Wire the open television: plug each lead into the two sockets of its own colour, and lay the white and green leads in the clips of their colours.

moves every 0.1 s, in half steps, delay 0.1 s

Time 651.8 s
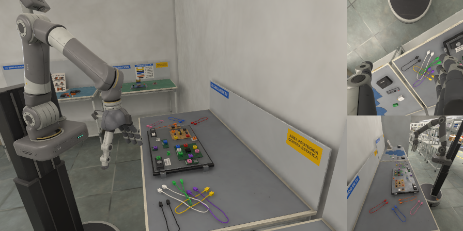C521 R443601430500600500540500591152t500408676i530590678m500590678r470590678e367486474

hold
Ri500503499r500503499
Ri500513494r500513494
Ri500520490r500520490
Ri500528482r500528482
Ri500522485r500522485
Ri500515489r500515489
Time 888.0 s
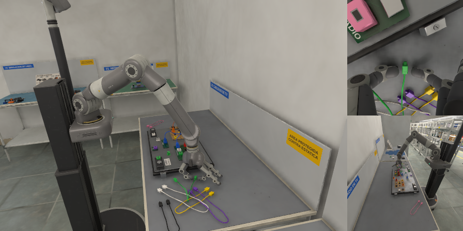C521 R518682485506600498595494469025t500475658i530625657m500523660r470625657e457532494

hold
hold
Rt500505500m500495500
R500500500
Rt500505500m500495500
Rt500504500m500495500
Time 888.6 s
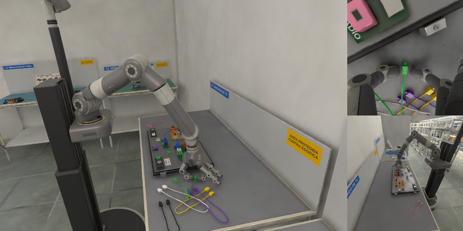C521 R518682485506600498595494469018t500478658i530625657m500519660r470625657e457532494

Rt500503500m500495500
Rt500503500m500495500
Rt500504500m500495500
Rt500499500m500499500
Rt500501498i500498501m500497498r500498502
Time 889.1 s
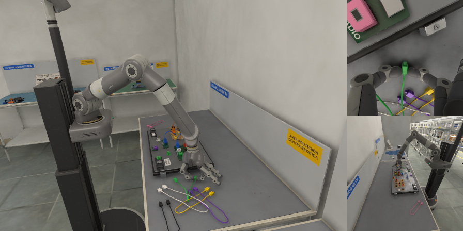C521 R518682485506600498595494469009t500482659i530625657m500514661r470625657e457532494

Rt500503497i500495505m500493496r500493506
Rt500505496i500493506m500491494
Rt500505497i500492506m500492495r500492506
Rt500506498i500492506m500492496r500492506
Ri500492506r500492506
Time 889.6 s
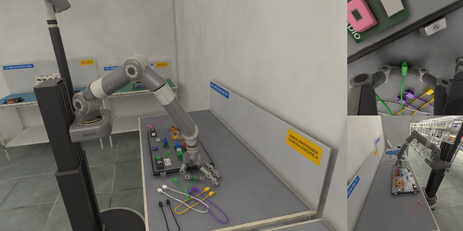C521 R518682485506600498595494469007t500482657i530617663m500512659r470617663e457532494

Ri500492505r500492505
Ri500492505r500492505
Ri500492505m500491496r500492505
R500494500i500492505r500492505
R500482500i500492505r500492505
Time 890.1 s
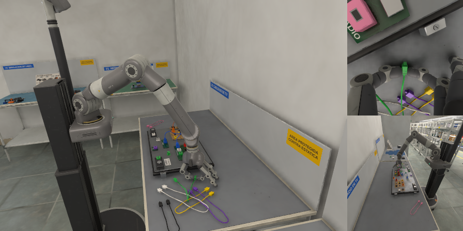C521 R518681485506600498595494469007t500483657i530606670m500513659r470606671e457532494

R502470503500506500500i500492504r500493504
R508458507500516500500
R514452512500532500500
R523450517499546498500i500497501
R531450521498558497500
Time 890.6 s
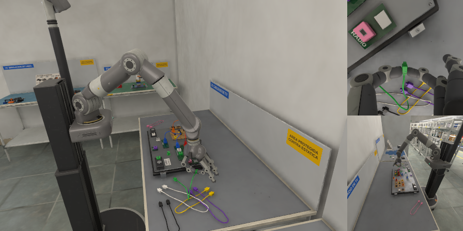C521 R521671487506600497588493452007t500483658i530597675m500513660r470598675e455526498

R537452525498568497500
R539456528496570498500
R540464530496570498500
R544474532496570498500
R548488534494572499500e526532558
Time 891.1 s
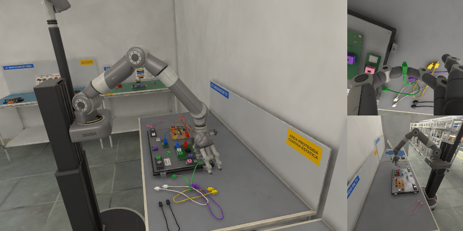C521 R531659494505599490540489409007t500483658i530595676m500513660r470598675e457523516

R551502534494572499500e533546553
R549514531494570499500e536558551
R543526530496570501500e537570545
R538538527496568501500
R533544520497560500500
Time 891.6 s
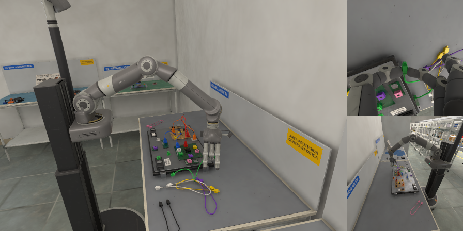C521 R544662503495599486473485405007t500483658i530595676m500513660r470598675e466537530

R525546513497548500500
R514538509497532500500
R506526505499516498500
R502514503
hold
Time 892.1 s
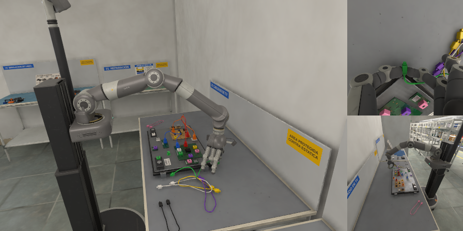C521 R549672506490599486443483419007t500483658i530595676m500513660r470598675e472554534

R502500499
hold
hold
hold
hold
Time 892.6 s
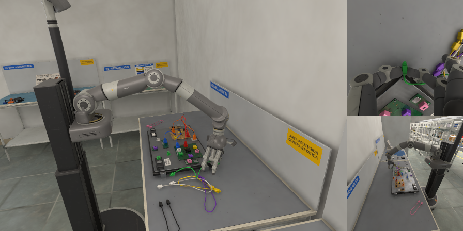C521 R549673506491599486444483419007t500483658i530595676m500513660r470598675e472555534

R499514498502502506500
R497526500500502510500
R498528501490498497500
R500518503478494481500
R497508502471492472500
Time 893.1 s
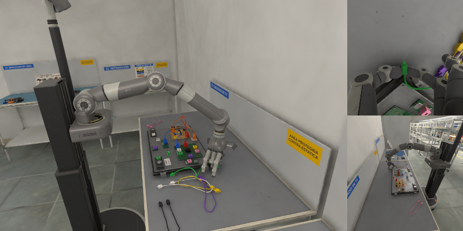C521 R549677505491598481444480420007t500483657i530595676m500513660r470598675e473559534

R498508504470490467500
R498506501472490466500
R497504502472490463500
R497502502472490463500
R497502502472488463500
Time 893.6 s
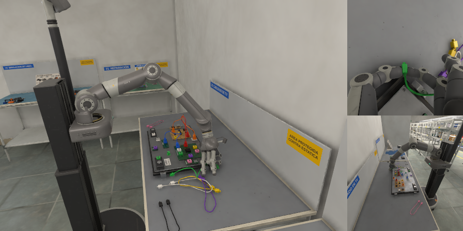C521 R549678505523588458444476421007t500483657i530595676m500513660r470598675e466551557

R498502501474488462500
R498502501475490464500
R498502501480492470500
R500502500485494476500
R500502500492496486500
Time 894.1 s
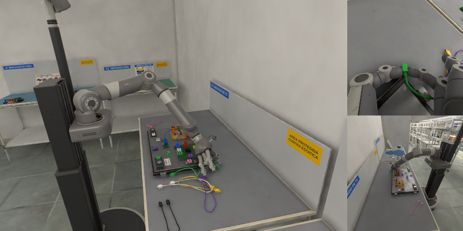C521 R550678505550567445444476421007t500483657i530595676m500513660r470600674e455567586

hold
R500502500
R500502500499500498500
hold
R500500500t500508496i500502499m500486493r500500499
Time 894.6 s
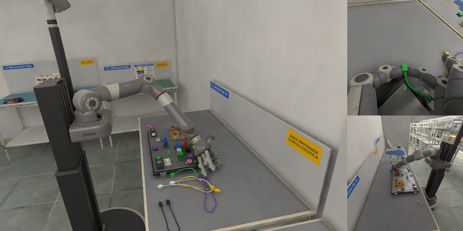C521 R550678505553563443444476421007t500483657i530595676m500513660r470598675e451573591

R500488500t500515492i500505498m500476485r500502498
R500470500501498502500t500522486m500466474r500501499
R498450501505496506500t500522485i500501500r500499500
R493436500510494510500t500522485i500498501m500466474r500497501
R490438503513496520500i500497501r500497502
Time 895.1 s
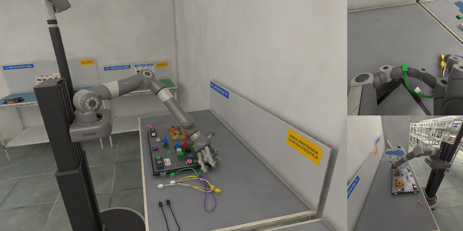C521 R550670505553566446447476419005t500484657i530599675m500512659r470598674e452565589

R488448504511498534500i500497501r500498501
R492452506511500542500
R493450508512500546500
R487444510513500548500
R468438517522494549500
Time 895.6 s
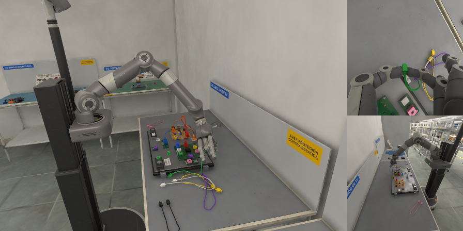C521 R546656507527585455458469415005t500484657i530595676m500512659r470595676e456535566

R446436528531486544500
R425448537533476530500
R408470547532472519500
R399488556524470519500
R398500557518470527500
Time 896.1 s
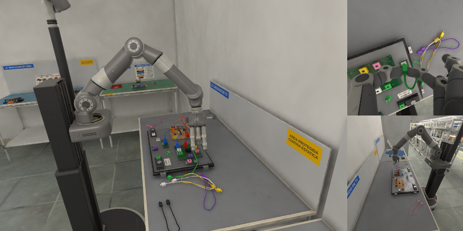C521 R526644517507598481483482403005t500484657i530595676m500512659r470595676e449514544

R404512555513472538500
R413524551510474543500
R431542542505476544500
R450556530503478540500
R469562519501484532500
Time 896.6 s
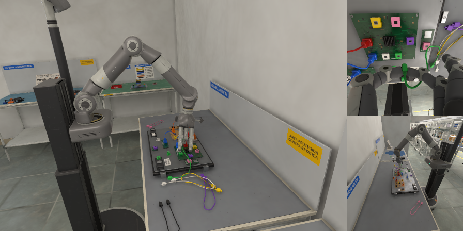C521 R503650531477597488514491401005t500484657i530595676m500512659r470595676e448512542

R484556509500492520500
R494538505500496510500
R497522500
R499510498
hold
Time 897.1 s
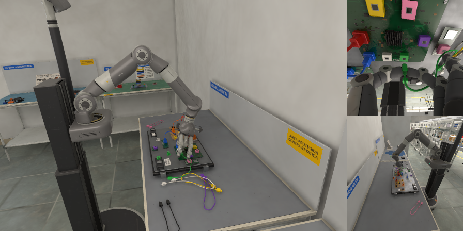C521 R499661533465593486521494402005t500484657i530595676m500512659r470595676e457524544

hold
hold
Ri500507497r500507497
Ri500519489r500518490
Ri500521487r500521487
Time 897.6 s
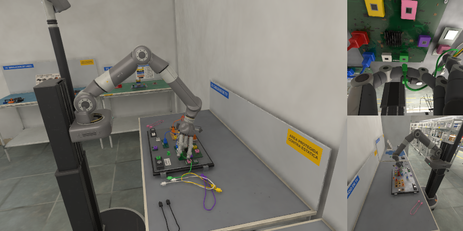C521 R499661533465593486521494402005t500484657i530598675m500512659r470598675e457524544

Ri500520486r500520486
Ri500516488r500516488
hold
Ri500506495r500506495
hold
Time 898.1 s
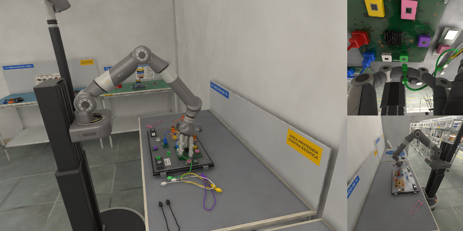C521 R500661533465593486521494402005t500484657i530626656m500512659r470625656e457524544

hold
R501510502502500493500
R502518503503502488500
R501514502503502490500
R499508498
R499506498
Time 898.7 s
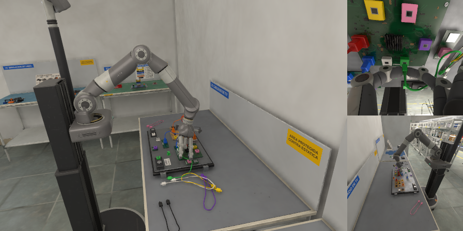C521 R500664533471595488520494402005t500484657i530626656m500512659r470626656e456523544

R497506500
R497506500
R498506501
R500504500
R500504500
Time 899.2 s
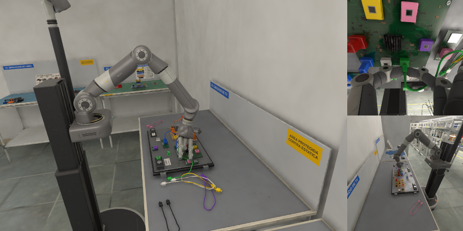C521 R500666533471595488520494402005t500484657i530626656m500512659r470626656e457524543

hold
hold
R498516501
R497526500
R497522500
hold
